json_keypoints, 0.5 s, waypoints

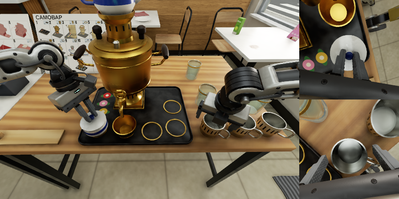R 382 -226 59, 22 -13 -97, -52 -85 0, 98. L 383 196 90, -13 -21 -97, -87 49 1, 17. Base. Head 0 46. Camera 120 0 440, 69 0 -72, 0 -100 0
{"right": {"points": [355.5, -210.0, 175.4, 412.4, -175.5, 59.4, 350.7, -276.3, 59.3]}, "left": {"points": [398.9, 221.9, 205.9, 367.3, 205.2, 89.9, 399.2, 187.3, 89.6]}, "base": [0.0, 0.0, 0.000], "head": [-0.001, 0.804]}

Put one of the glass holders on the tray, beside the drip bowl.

{"right": {"points": [356.3, -210.3, 169.0, 402.8, -192.1, 52.9, 362.1, -260.0, 53.0]}, "left": {"points": [398.8, 221.8, 202.2, 359.8, 209.3, 86.3, 406.6, 183.1, 85.8]}, "base": [0.2, 0.1, 0.000]}
